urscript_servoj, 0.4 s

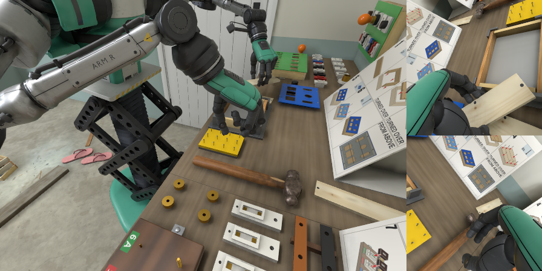R joints 42 62 -32 127 58 -75 27, 466 -192 943, 0 0 -100, 92 39 0, 24, tips 15 27 125, 24 67 126, 6 66 125, -10 40 66, -21 39 60. L joints 76 80 -80 121 87 -46 -10, 445 221 886, 0 1 -100, -65 76 0, 43, tips 15 -16 124, 24 -74 126, 7 -74 125, -10 -41 60, -22 -40 54. Torso joints 236. Base. Camera 537 -516 1185, -32 72 -62, 92 39 -2
servoj([0.7376, 1.0853, -0.5582, 2.2242, 1.0184, -1.3063, 0.4720]) # right
rq_move(192) # right
set_thumb([0.015, 0.027, 0.125]) # right
set_index([0.024, 0.067, 0.126]) # right
set_middle([0.006, 0.066, 0.125]) # right
set_ring([-0.010, 0.040, 0.066]) # right
set_little([-0.021, 0.039, 0.060]) # right
servoj([1.3312, 1.3903, -1.3930, 2.1166, 1.5137, -0.8069, -0.1741]) # left
rq_move(141) # left
set_thumb([0.015, -0.016, 0.124]) # left
set_index([0.024, -0.074, 0.126]) # left
set_middle([0.007, -0.074, 0.125]) # left
set_ring([-0.010, -0.041, 0.060]) # left
set_little([-0.022, -0.040, 0.054]) # left
set_torso([0.236])
set_base([0.000, 0.000, 0.0000])

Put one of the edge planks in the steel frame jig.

set_thumb([0.015, 0.028, 0.125]) # right
set_index([0.024, 0.066, 0.126]) # right
set_little([-0.021, 0.039, 0.059]) # right
servoj([1.3210, 1.2471, -1.3925, 2.2112, 1.0521, -0.9106, 0.5225]) # left
rq_move(179) # left
set_thumb([0.016, -0.023, 0.124]) # left
set_index([0.024, -0.072, 0.125]) # left
set_middle([0.007, -0.071, 0.124]) # left
set_ring([-0.010, -0.041, 0.059]) # left
set_little([-0.021, -0.040, 0.054]) # left
set_base([0.000, 0.000, -0.0003])
